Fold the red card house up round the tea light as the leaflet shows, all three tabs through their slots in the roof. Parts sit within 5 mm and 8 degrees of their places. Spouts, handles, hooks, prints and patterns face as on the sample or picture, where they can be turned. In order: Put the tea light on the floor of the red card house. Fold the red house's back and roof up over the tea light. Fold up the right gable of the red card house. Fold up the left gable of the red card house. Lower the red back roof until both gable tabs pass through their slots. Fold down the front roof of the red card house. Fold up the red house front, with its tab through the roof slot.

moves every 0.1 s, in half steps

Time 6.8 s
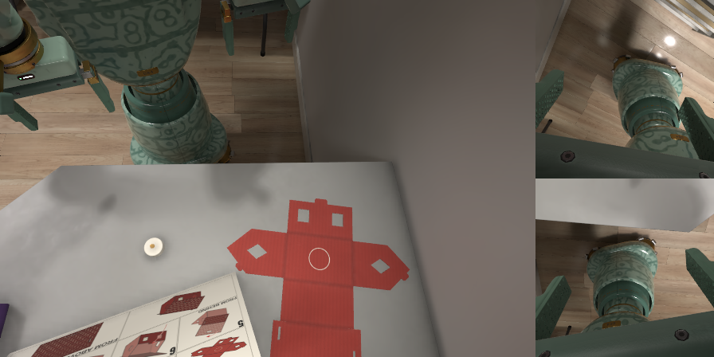C566 R427605322500600499407500464110e355558327 L503602366499600500407499464110e547564422

hold
B501500500
B503500500
R500500500 L500500500 B506499500
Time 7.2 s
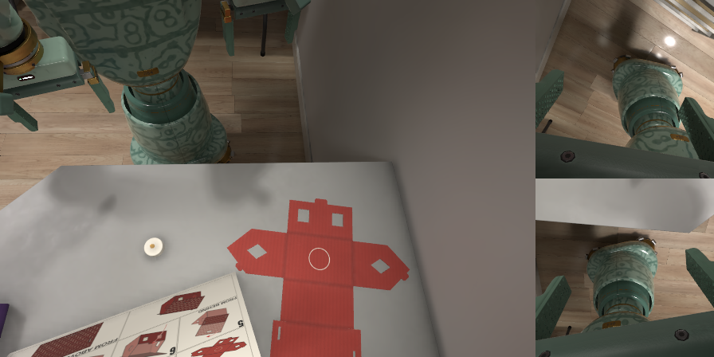C566 R427605322500600499407500464110e355557327 L503602365499600500407499464110e547564421

R500500500 B509498500
B511498500
B514498500
B516498500
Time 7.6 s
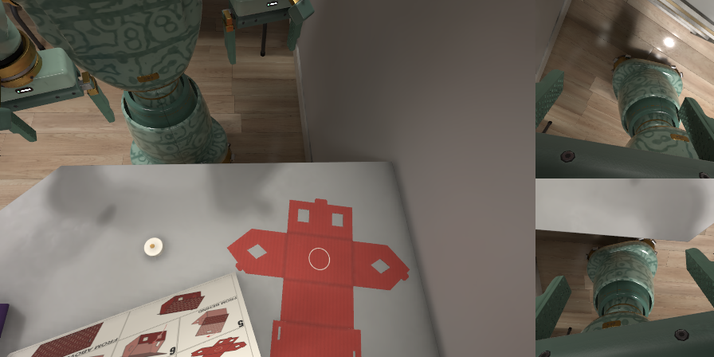C566 R428605317500600499407500464110e356558322 L504602360499600500407499464110e548564416

B518498500
B520497500
B522497500
B523497500
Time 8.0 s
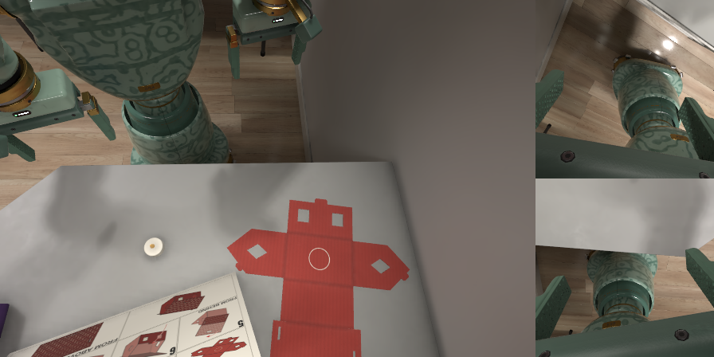C566 R430605307500600500407500464110e358558313 L507602350499600500407499464110e550564408

B524497499
B524496500
B524496500
B523497500
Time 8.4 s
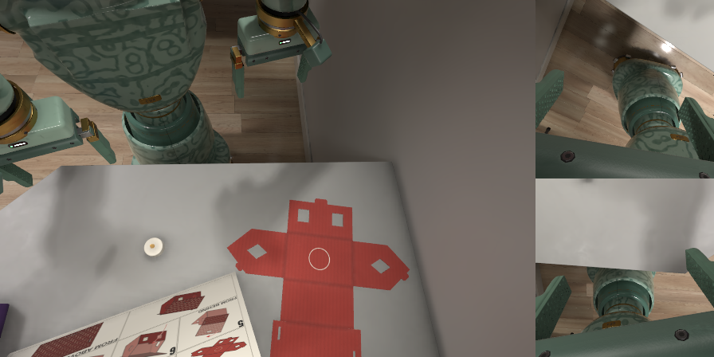C566 R433605296500600500407500464110e360558303 L509602340499600500407499464110e553564397

B523497500
B522497500
B521497500
B519497500
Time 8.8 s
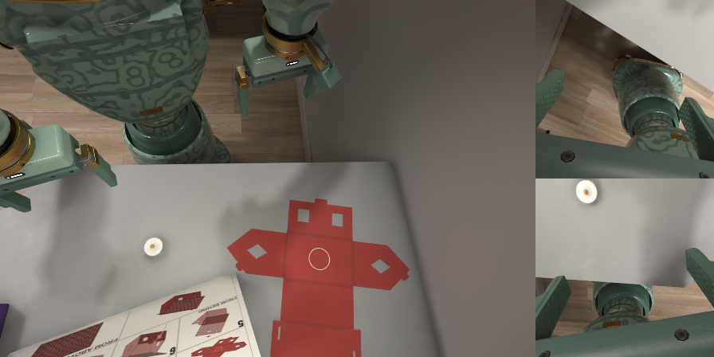C566 R435605287500600500407500464110e362558293 L511602330499600500407499464110e555564388

B517497500
B514498500
B512499500
B510499499
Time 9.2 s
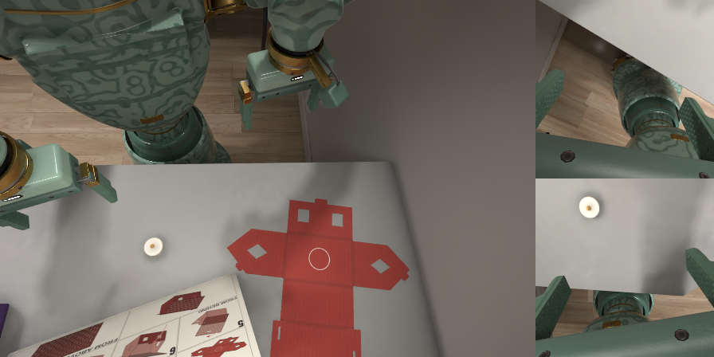C566 R436605281500600500407500464110e364558287 L513602324499600500407499465110e556564381

B507499499
B504499500
hold
hold
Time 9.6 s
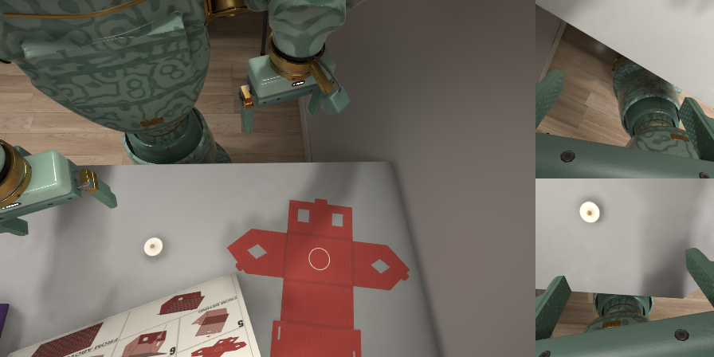C566 R436605279500600500407500464110e364558285 L513602323499600500406499465110e557564379

hold
hold
L509506491500516500500
L518514482500532500500
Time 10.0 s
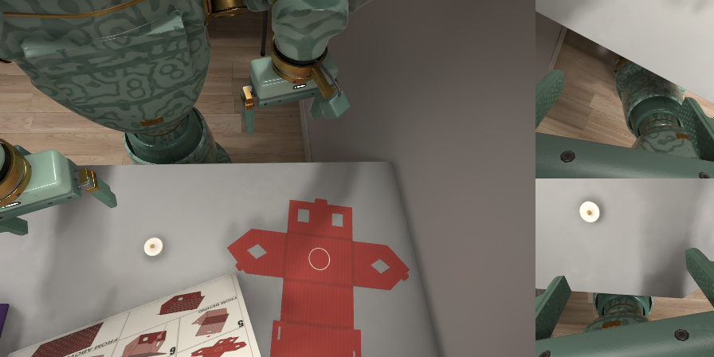C566 R436605279500600500407500464110e364558285 L513602322499600500405499469110e557564378

L529524471500538500500
L536530463500538500500
L540532460500538500500
R500500500500500500494 L540534458500538498500
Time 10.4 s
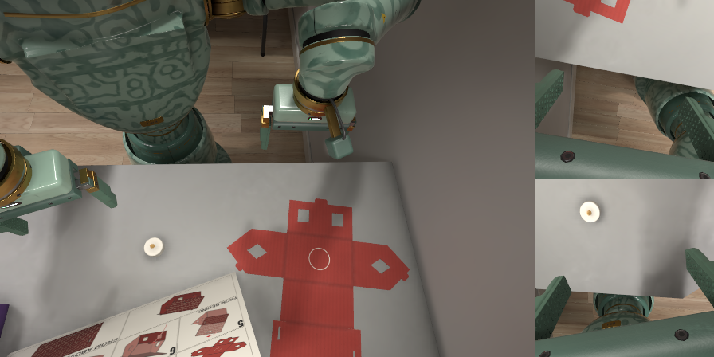C566 R436605279500600499407500464109e364558285 L522610313499600501400499502110e559572374

R504508500500506500500 L540534458498538498500
R510520499500512500494 L538532460498536500500
R519530496500516500500 L540532460500536500500
R523540494500522500494 L540532458500538498500
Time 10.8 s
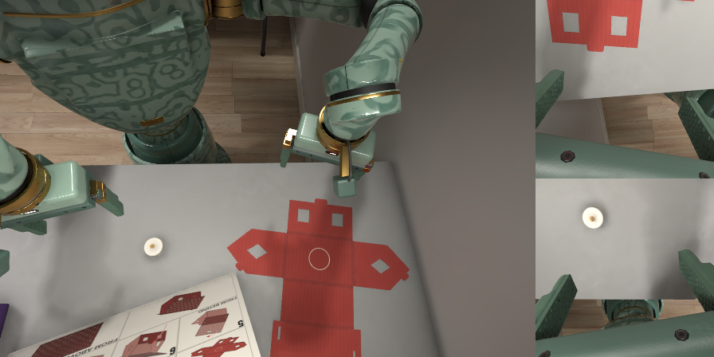C566 R440611279500600500403500474091e366560283 L531617304499600501405499530110e559579369

R523544494500524500500 L540532458498538498500
R525544494500524500494 L539532458498538500500
R525542494500524500500 L540532460500538500500
R525542494500524498494 L540532458500536498500
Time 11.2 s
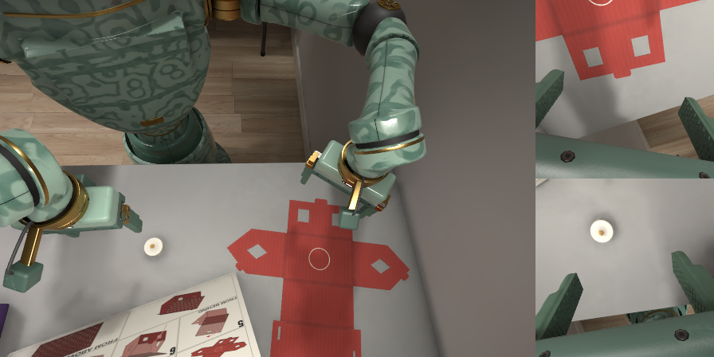C566 R445621277499600500400499493079e372565281 L540625294499600501417498556110e557587363

R523544494500524498500 L539532458498536498500
R523544494500524500494 L539530458498538500500
R522544496500524500500 L539530458498538500500e480540464
R521544496500524500500 L539530458498538498500
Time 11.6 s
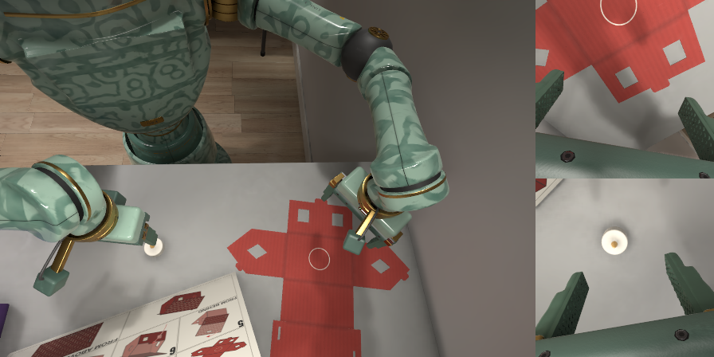C566 R450630276500600500400500509074e377572279 L548631286499600501434499575110e554595356

R519546496500524500500 L539532458498538498500
R516548498498524500500 L539530456498538500500
R510548499498524500500 L539530456498536500500
R504546498500522498500 L536530459500536498500
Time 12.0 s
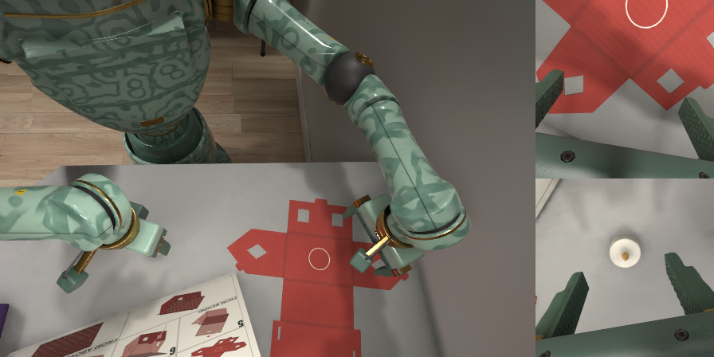C566 R453642275499600500404499530074e381578277 L558640276499600501461499592110e546600346

R502534500500516498500 L525522470500538498500
R500520502500510500500 L514510479498536498500
R500508502500506500500 L507500491496522498500
hold
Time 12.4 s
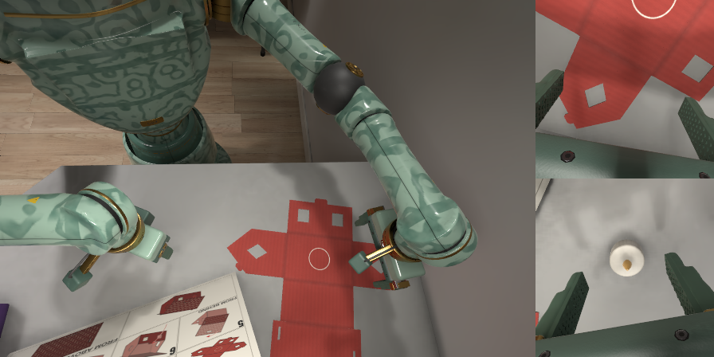C566 R454646275500600500407500536074e381582277 L561642272500600501481499598110e541600340

L500498498
hold
hold
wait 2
L500496502
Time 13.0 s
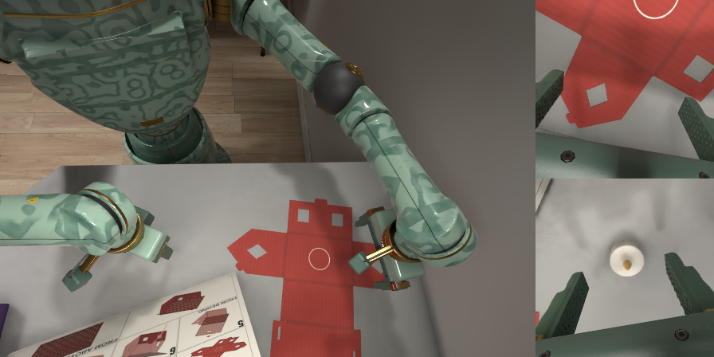C566 R454646275500600500407500536074e381582277 L561642272500600500481500598110e541600340

R498498502
hold
R500498502
hold
hold
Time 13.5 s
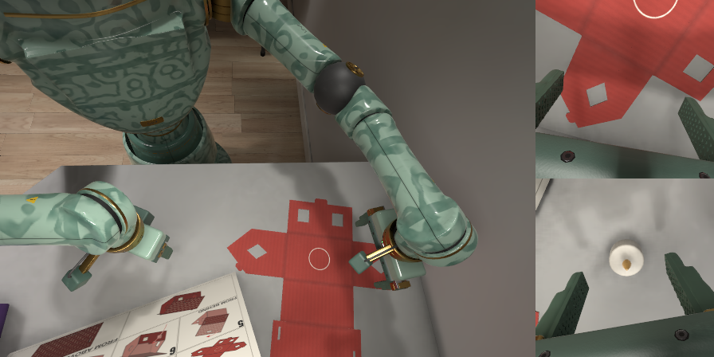C566 R453646275500600500407500536074e381582276 L561642272500600500481500598110e541600340

R500508504500510500500 L501504494500510500500
R499520506500522500493 L501514486500522500500
R499536506500528500500 L500526484500526500500
R500544502498528500491 L501536486500526500500
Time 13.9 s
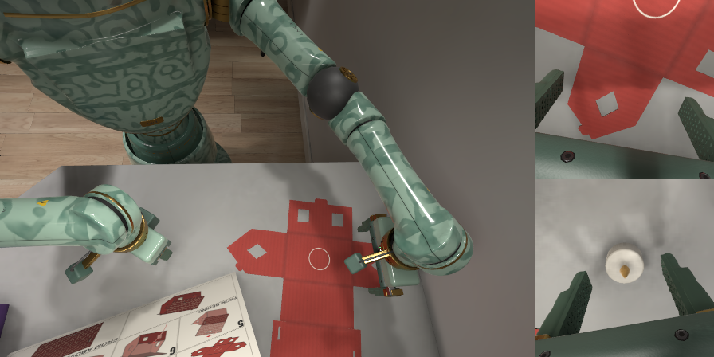C566 R453652276500600500414500551057e381585276 L561647269500600500497500600110e538600337

R500534502498526500500 L501534492500526500500
R498520502500524500470 L500526496498524500500
R498508502500516500500 L500530500498514500500
L500536502
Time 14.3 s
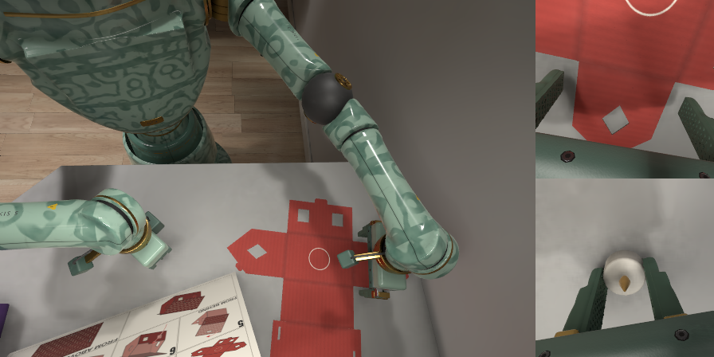C566 R453655276500600500423500563035e381589276 L561654268500600500511500599110e536602336

L500530500
L500518500
L500508500
hold
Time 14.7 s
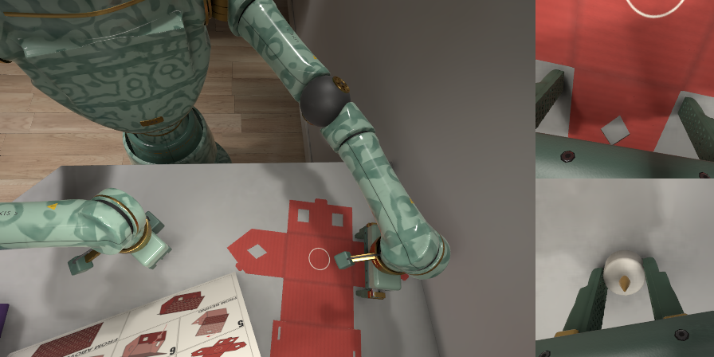C566 R453655276500600500423500563035e381589276 L562657268500600499511501599110e535604336

R500504500
hold
R500502500 L500504502502500500485
R500498500500500500500
R500494500500502500500 L500504502500498500500
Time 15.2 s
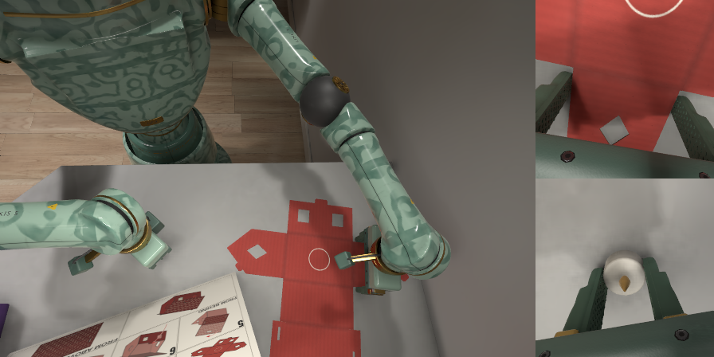C566 R453655276500600500423500563035e381589276 L562657268499600499511501599095e535604336

R500484500 L499504506
R500478500500504500500 L497506512500496500500
R500476502500504500500 L494506521500492500500
R502476502500504500500 L491506531500488500500
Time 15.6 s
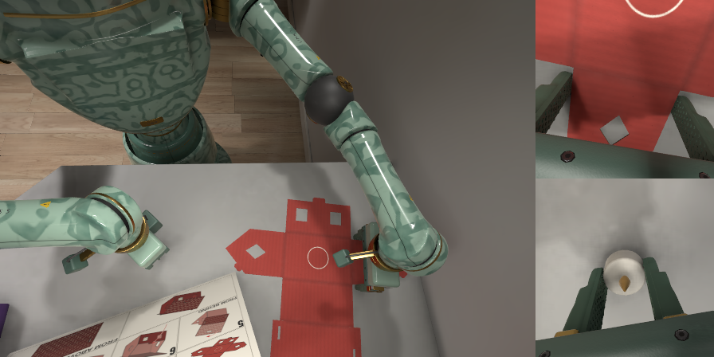C566 R453651276500600500424500565035e381587276 L561657270500600499508501600095e539607340

R504476502500504500500 L486506541500486500500
R504478502500506500500 L479506548500482500500
R506480505 L474506556500480500500
R511482507500504500500 L468508561500478500500
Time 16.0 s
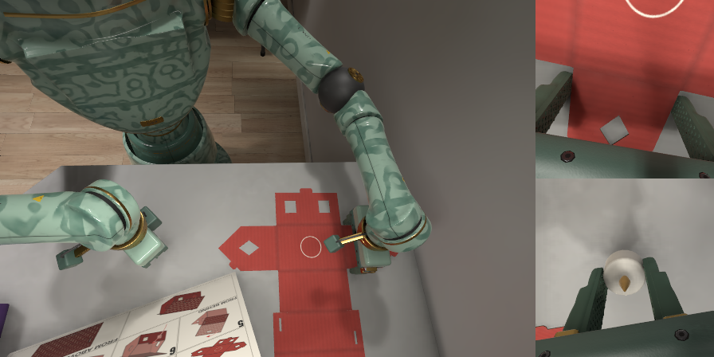C566 R454647276500600500427500568035e382584276 L558657278500600499497501600096e548613351

R515486508500504500500 L464508561500476502500
R517490510500504500500 L460508560500478502500
R519492512498506500500 L454510560502478502500
R519494512498506500500 L450510559500478502500
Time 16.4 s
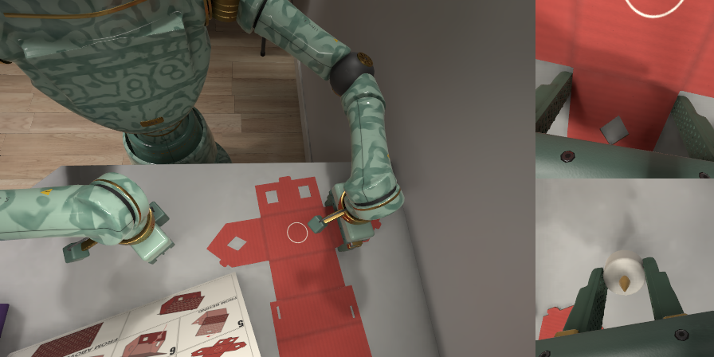C566 R458645278500600500429500571035e385583277 L549657291501600499478502598095e555614363

R519496512500504500500 L448510557500478502500
R519498510500504500500 L444510553500478502500
R519498512500504500500 L441510550502480500500
R519498512500504500500 L435510550502480500500
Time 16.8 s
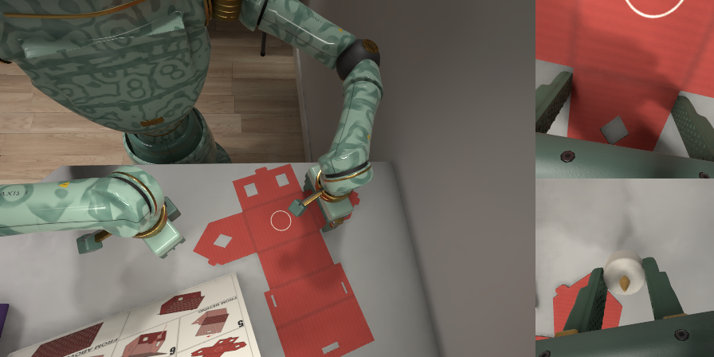C566 R462644281500600500432500573035e390583278 L538657301501600499463501593095e558612371

R519500510500504500500 L431510545500480502500
R517500510500504498500 L431510543500480502500
R519500512500504498500 L436510538500482502500
R517500510498506500500 L443510530500486502500
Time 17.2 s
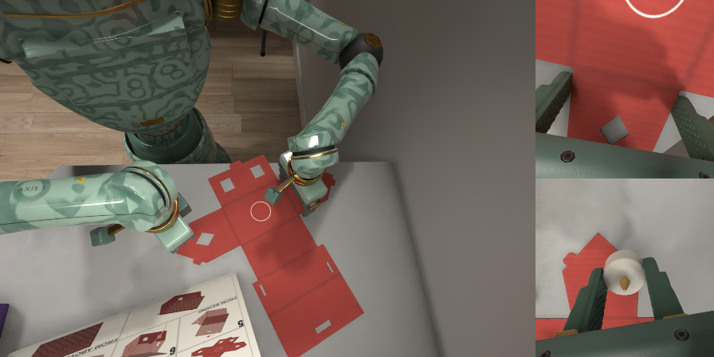C566 R467645283500600500434500575035e394584279 L525657309500600500451501587095e560611373

R513498507 L460510520498490500500
R508498505500502500500 L473510513498492500500
L479510510
hold
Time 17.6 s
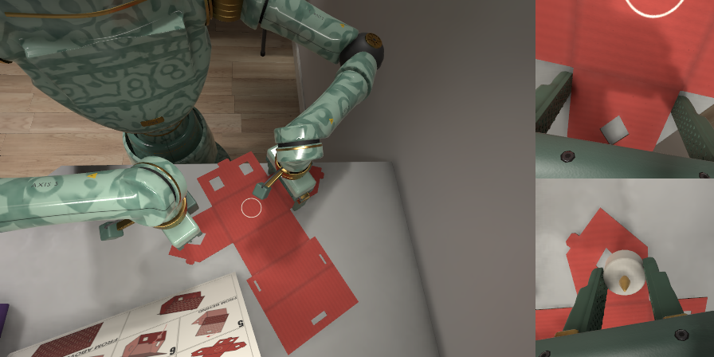C566 R469645284500600500436500577035e396584279 L521657311501600499447501585095e559610372

L487510505
hold
hold
L491504509500498500500
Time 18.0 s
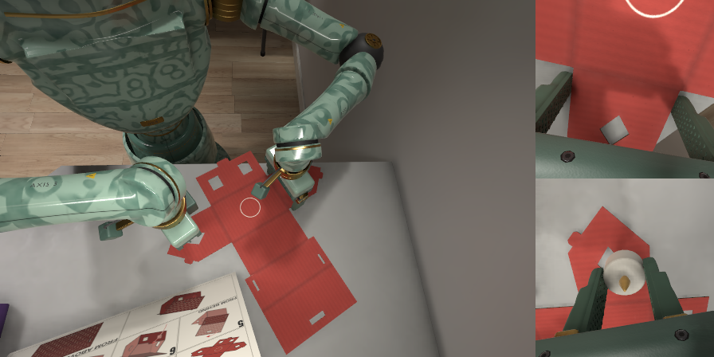C566 R469645284500600500436500577035e396584279 L520657312500600500447500585095e559610372

L493500513500500500515
L497498510
L502492504
L502472500498494500500
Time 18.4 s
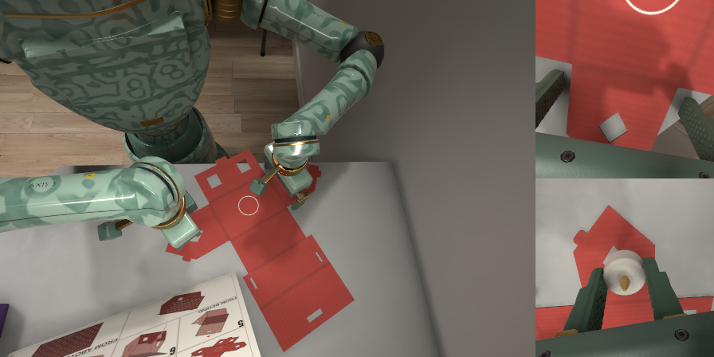C566 R469645284500600500436500577035e396584279 L519655313500600500447500585110e560610373

R502500502 L507454493500488498495
R509500507 L533448473500482498500
R521502512 L559454452500478498478
R544502521 L575466439500478498500
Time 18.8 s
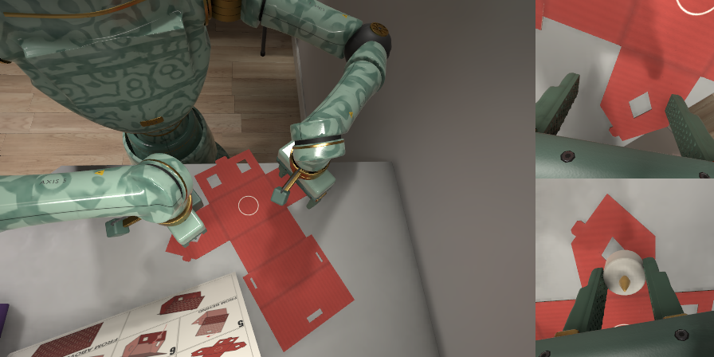C566 R472645286500600500436500577035e399584280 L529645306502600500435501576083e560603371

R563504529e562514522 L579476434498478498478
R579506538 L581482432498476498500
R590506545 L577484434498476496489
R594506546 L557488452498482496500
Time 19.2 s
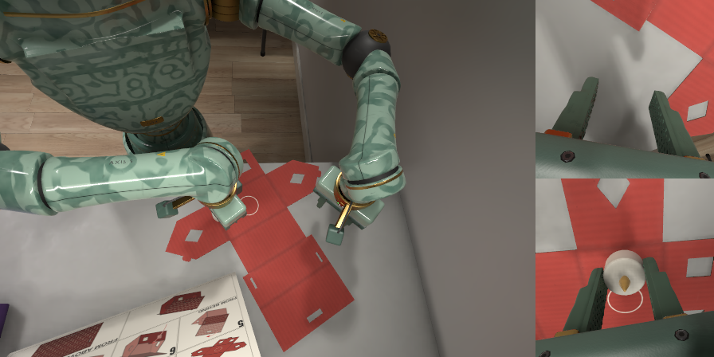C566 R490646295499600500436499577035e415586288 L546641291503600501423501564050e557601362

R588506543 L535492471498490498500
R565504533 L515496487
R540502520 L504498496
R519500508
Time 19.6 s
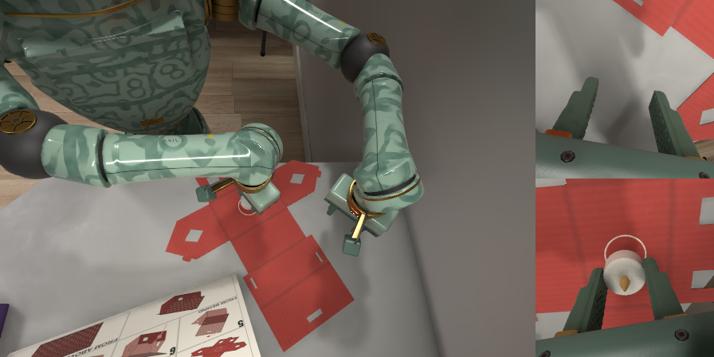C566 R503647301500600500436500577035e430588299 L549641289503600500421502562050e555600359

L498500500500500498500
hold
hold
R496506502
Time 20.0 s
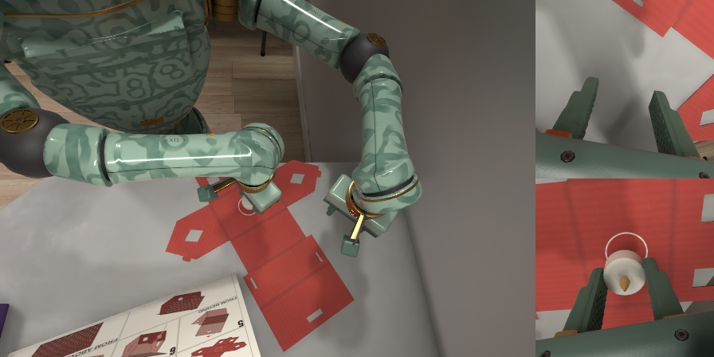C566 R503647301500600500436500577035e430588300 L549641288504600501421503562050e555600359

R494512501
R494520501
R494528501
R496526502
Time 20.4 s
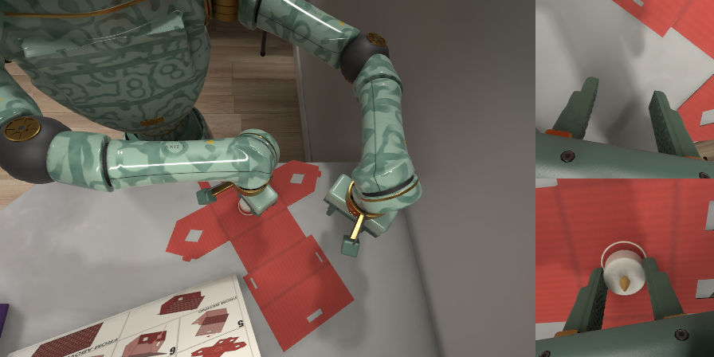C566 R502653301500600500436500577035e429590299 L549641288504600501421503562050e555600359

R498520500
R500512500
R500506500500500500519
hold
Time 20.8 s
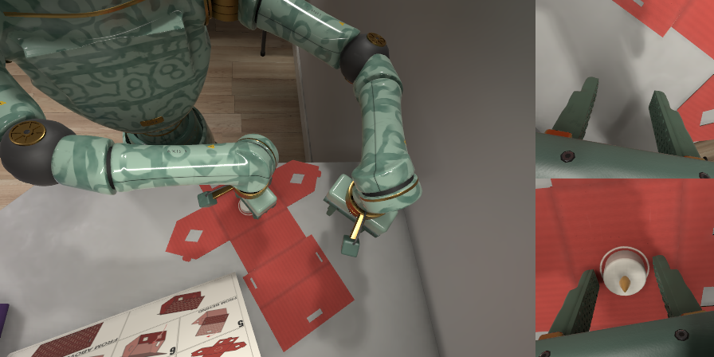C566 R502655301500600500436500577054e429592299 L549641289504600501421503562050e555600359

R500500502
R500500502
hold
hold
R498476500500500500510
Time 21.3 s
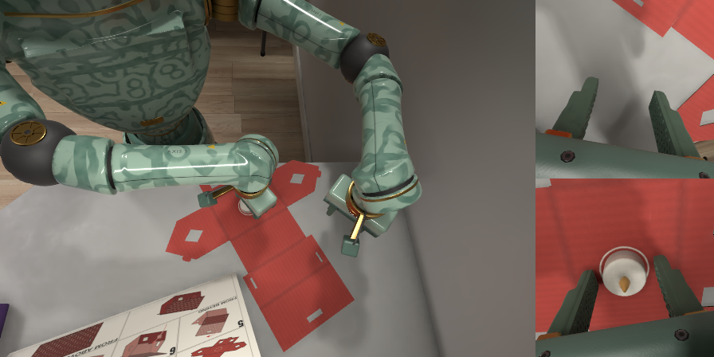C566 R502655301500600500436500577055e430592299 L549641288504600501421503562050e555600359

R494454501500500500535 L498500502
R475442509500506500500 L486502497
R450444519500510500520 L473508493
R427476525500512500500e439488452 L457520488
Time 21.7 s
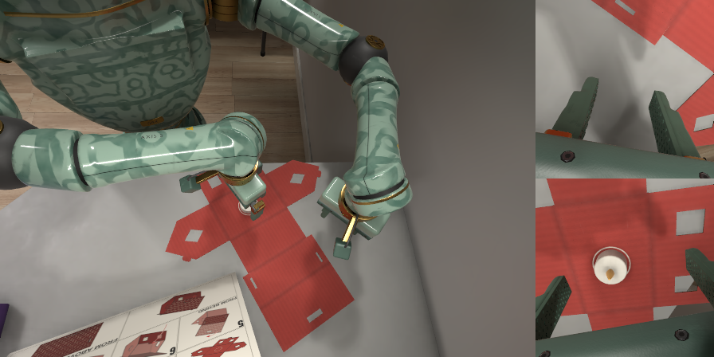C566 R494643303500600499440501580109e424585294 L545643287504600501421503562050e555600358

R417512528502514502500e435514451 L453530487498502500500
R439534522502514502500 L471534491
R469544513502512502500 L490534497
R487546507 L500538502
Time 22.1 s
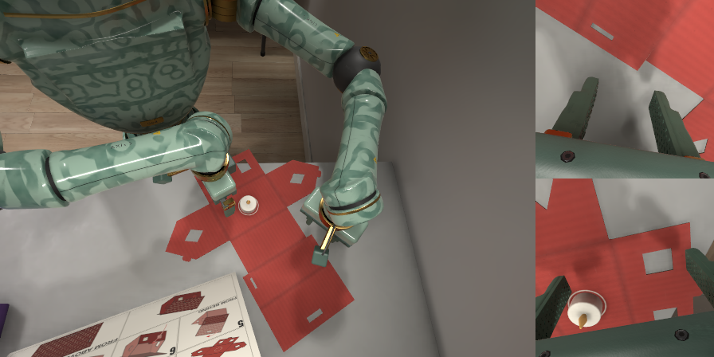C566 R484651307500600500447500585109e414589287 L540651286504600500422503562050e553605356

R496542502500502500500 L500538500
R498530502 L498528500
R500518502 L500518502
R500508502 L500508502
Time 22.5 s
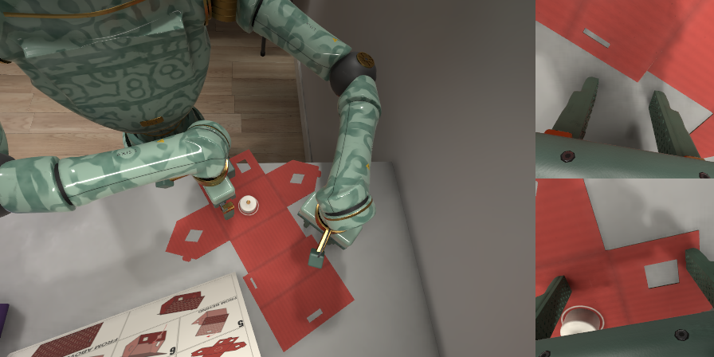C566 R483656307500600499448501585109e414593286 L539656286504600500422503563050e552609357

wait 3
L500502500
L500504500
hold
hold
R500508502 L492502499
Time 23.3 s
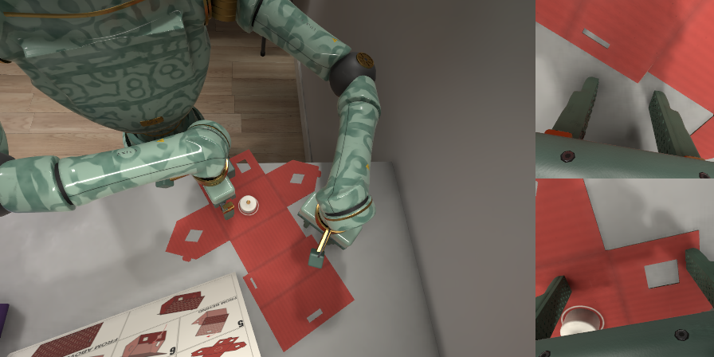C566 R483656307500600499448501585109e414593286 L539657286504600500422503562049e552609357

R500510502 L486500497500498500500
L483500492
L487498493
L492498495
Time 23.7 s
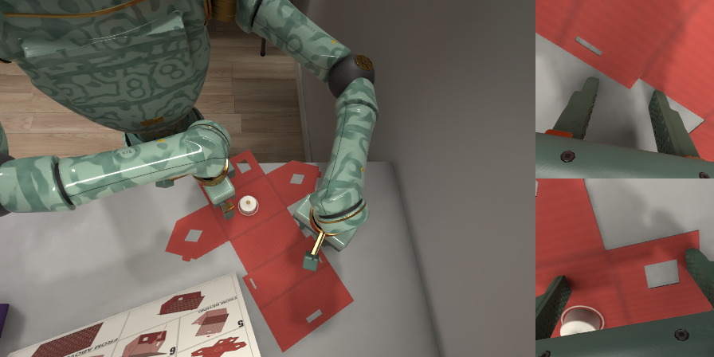C566 R483656307500600499448501586109e414593286 L537657285504600500422503562049e551609355

L494496497500500502500
L494492497500502504500
L494490497499504506500
L492490495499512508500
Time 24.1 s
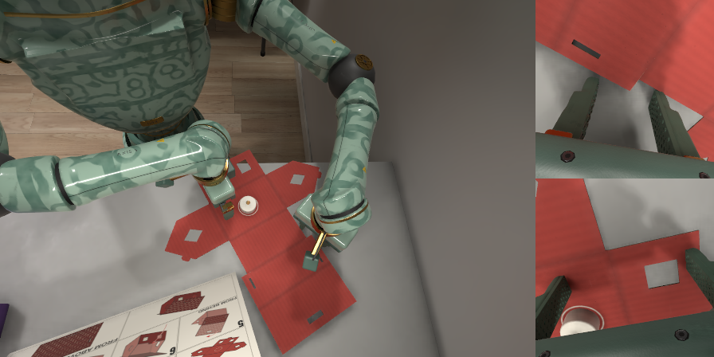C566 R483656307500600499449501586109e414593286 L537656284503600500423502564049e551608355

L492492495499518506500
L492492495497516506500
L492490497495512508500
L494484501491516513500
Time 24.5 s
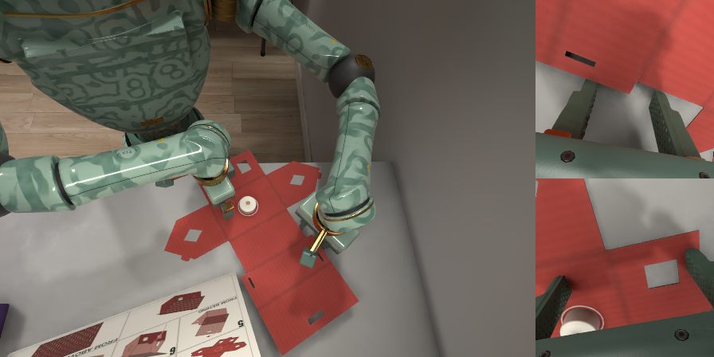C566 R483656307500600499449501586109e414593286 L536654284498600497432501573050e552609355

L496480504486522517500
L495476506486524521500
L493474507483522524500
L489472511483516526500
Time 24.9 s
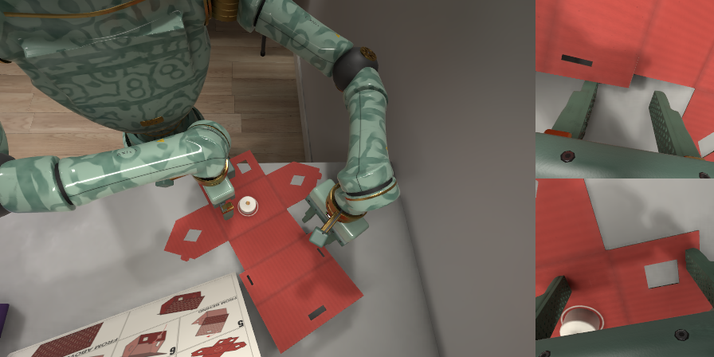C566 R483656307500600499450501586109e414593286 L536648285481597487444500583050e555610362

L487470513483510528500
L482470514483508530500
L480470518481506530500
L478470520481504530500e511520545
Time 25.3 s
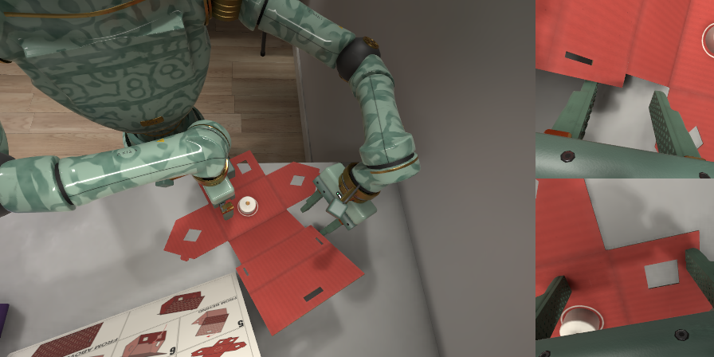C566 R483656307500600499450501586109e414593286 L533642289461588475447501585050e559612371

L476472522483502530500
L473474525483502530500
L471476527483502530496
L473478527483502530500
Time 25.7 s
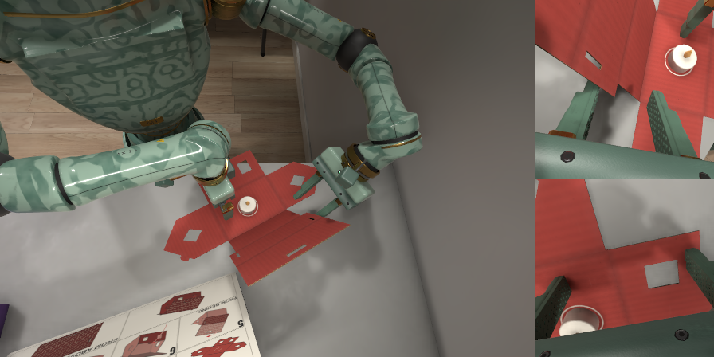C566 R483656307500600499449501586109e414593286 L528636294442573464447500585046e560616382

L471480525483502530484
L469480525483500530500
L469482525483500528482
L478488518488502521500
